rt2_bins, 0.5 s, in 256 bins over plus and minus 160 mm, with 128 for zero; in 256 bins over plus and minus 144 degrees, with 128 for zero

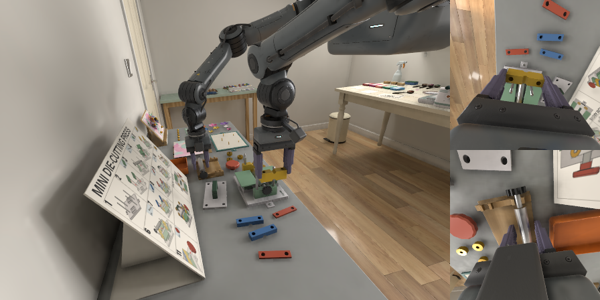R 558 -185 29, 0 1 -100, 100 0 0, 40. L 384 111 134, 0 0 -100, 100 -4 0, 73. Base. Camera 606 572 439, -18 -89 -42, -97 23 -7

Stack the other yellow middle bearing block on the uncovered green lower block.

0 128 128 128 128 128 128 146 127 90 138 128 128 130 88 128 128 128
